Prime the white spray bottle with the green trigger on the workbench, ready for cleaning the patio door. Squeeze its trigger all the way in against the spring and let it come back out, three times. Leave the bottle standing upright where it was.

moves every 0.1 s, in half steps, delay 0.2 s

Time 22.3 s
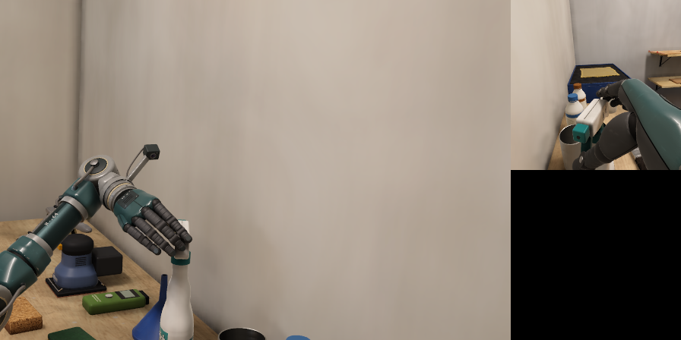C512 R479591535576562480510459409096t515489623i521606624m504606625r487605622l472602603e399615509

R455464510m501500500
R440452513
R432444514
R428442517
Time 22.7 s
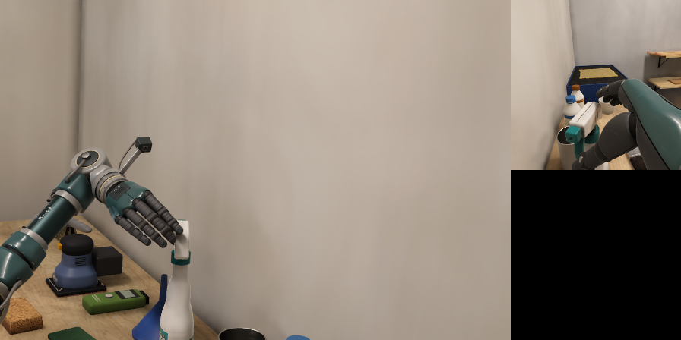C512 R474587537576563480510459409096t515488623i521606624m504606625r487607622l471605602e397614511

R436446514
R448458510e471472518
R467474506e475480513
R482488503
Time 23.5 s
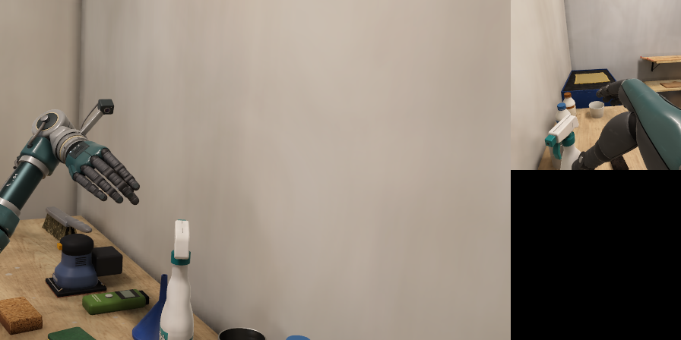C512 R456573541576562480510459409096t515488623i521606624m504606625r487607622l471605602e388606516

hold
R498500497
hold
hold
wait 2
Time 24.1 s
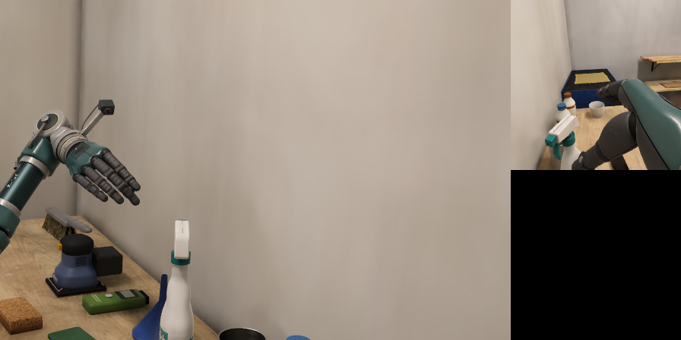C512 R457573541576562480510459409096t515488623i521606624m504606625r487607622l471605602e388606516

hold
hold
hold
hold
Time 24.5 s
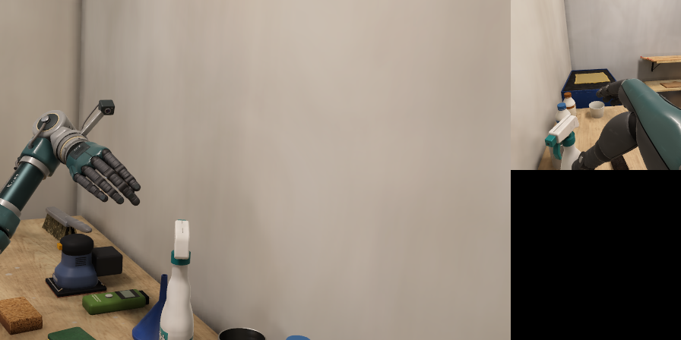C512 R457573541576562480510459409096t515488623i521606624m504606625r487607622l471605602e388606516

hold
hold
hold
hold
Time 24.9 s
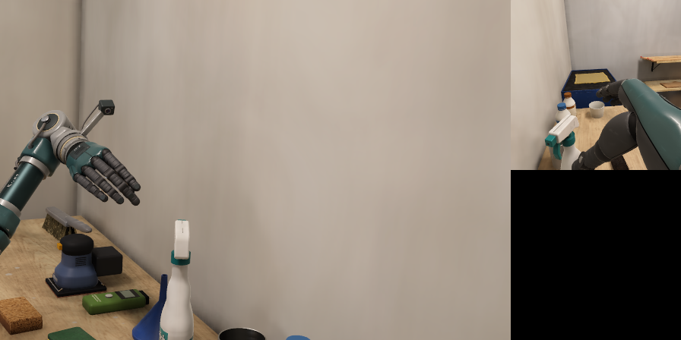C512 R457573541576562480510459409096t515488623i521606624m504606625r487607622l471605602e388606516

done
